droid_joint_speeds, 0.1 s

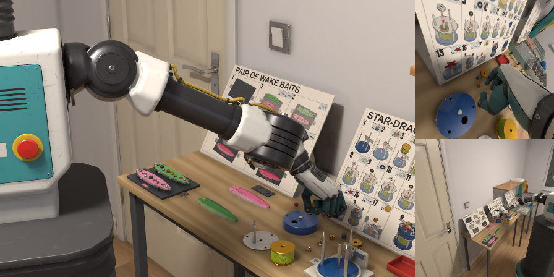R joints -23 63 84 35 -86 130, 197 -682 53, 1 0 -100, -62 -78 0, 8, tips 17 31 106, 18 63 107, 7 43 74, -10 41 66, -21 39 60. Torso joints 443. Base. Camera -1116 -117 837, 91 -19 -38, -22 -98 -2

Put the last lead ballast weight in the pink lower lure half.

[0.71, -0.41, -1.06, -0.36, 0.17, -0.46, 0.92, 0.000, 0.000, 0.000, 0.000, 0.000, 0.000, 0.000, 0.000, 0.000, 0.000, 0.000, 0.000, 0.000, 0.000, 0.000, 0.000, 0.000, 0.000, 0.00]
